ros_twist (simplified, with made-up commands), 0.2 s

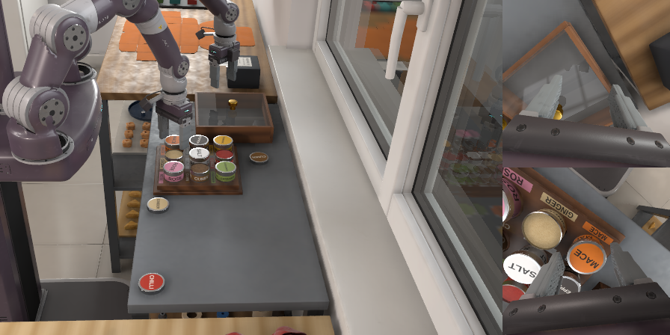R 338 98 62, -1 0 -100, -70 71 1, 70. L 489 385 111, 0 0 -100, 70 71 0, 70. Base. Camera 376 -1296 893, 11 83 -55, 99 -9 6

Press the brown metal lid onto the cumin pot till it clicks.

right_twist: {linear: {x: -0.006, y: -0.058, z: 0.108}, angular: {x: 0.00, y: 0.00, z: 0.00}}
right_gripper: {position: 0.070}
left_twist: {linear: {x: 0.009, y: -0.019, z: 0.008}, angular: {x: 0.00, y: 0.00, z: 0.00}}
left_gripper: {position: 0.070}
cmd_vel: {linear: {x: 0.000, y: 0.000}, angular: {z: 0.00}}
